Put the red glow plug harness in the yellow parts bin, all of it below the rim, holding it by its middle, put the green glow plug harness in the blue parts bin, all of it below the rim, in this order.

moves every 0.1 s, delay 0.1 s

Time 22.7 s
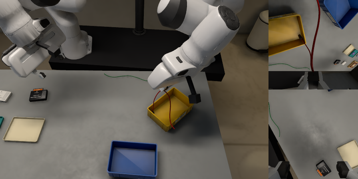C552 R434630373537592486449507414080e427547494 L526638357453588499426460446000e584547462

L493510529507506504500
R501500501500500500497 L493509529507507504500e496500509
R507503503499499500500 L494511527507506504500
R515505507498498501490 L495513525506506504500
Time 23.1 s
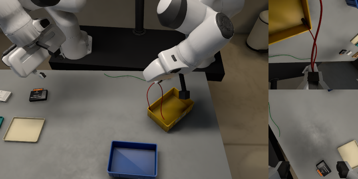C552 R436631374537592486450507414077e427547494 L523643370448585512424460449000e582547466

R526509511497498502500 L499520519505505503500
R535513515495497503492 L503526513505503501500
R542516518494496503500 L507527505503502498500
R544517520494496503492 L512526498501501495500
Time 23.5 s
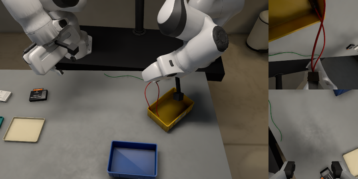C552 R448635378535592482453501412062e429548499 L524652376447582520422462451000e583547463

R545516520494496503500 L516523493499500493500
R545516520495496503493 L519520489497499492500
R545516521496495501500 L521516489496498491500
R545517520498495499494 L523513490496498489500
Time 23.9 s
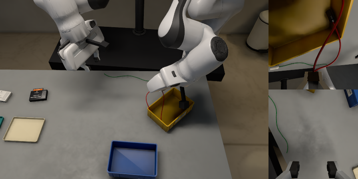C552 R471643389532592476460491409047e430550504 L532662372458589517418470451000e585548454

R545517520501495498500 L525509491496499489500
R546517521503494497494 L527506492495499489500
R546517521504493496500 L527505493495499488500
R545517520504494496494 L525506494495499488500
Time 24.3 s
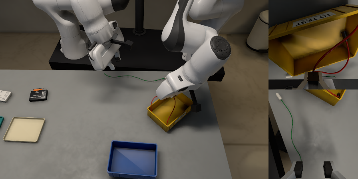C552 R488650397536591481466494406035e430549500 L543665369471595512415480452000e586548454

R543521519504494496500 L522511495495499487500
R541525518503494496495 L516516498495500487500
R533532511502495497500 L507521497495500488500
R524535505500496499500 L501523496495500489500
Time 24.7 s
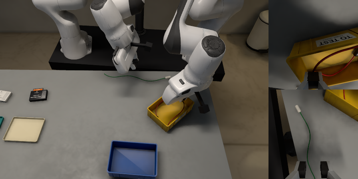C552 R509662405542590490475500403024e432548480 L551672367492600504413494452000e587548451

R514531501 L496521496496500492500
R507521500499499499500 L494516498498500496500
R503510500 L497508499499501498500
L499502499
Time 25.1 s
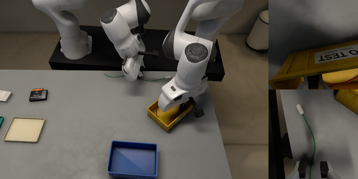C552 R513672405543590490477500403024e434551465 L550679365500600500412500452000e589550442

R500500500
hold
hold
hold
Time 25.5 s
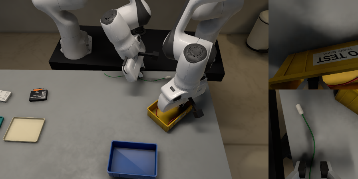C552 R513672405543590490477500403024e434551465 L550679365500600500412500453000e589550442

L500500500500499500513
hold
hold
hold
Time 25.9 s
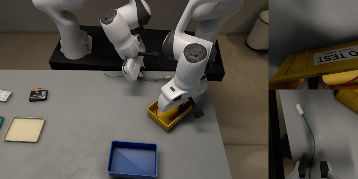C552 R513672405543590490477500403024e434551465 L549679365500600500412500452013e589550442

hold
hold
L502496501498501501500
L506489503496500502500
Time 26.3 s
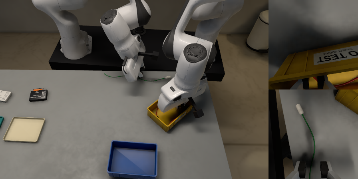C552 R513672405543590490477500403024e434551465 L550679365500600500412500452013e589550442

R500500500 L507480504494500503500
L505472502492500504500
L504463502490500505505
L504454504488500506500
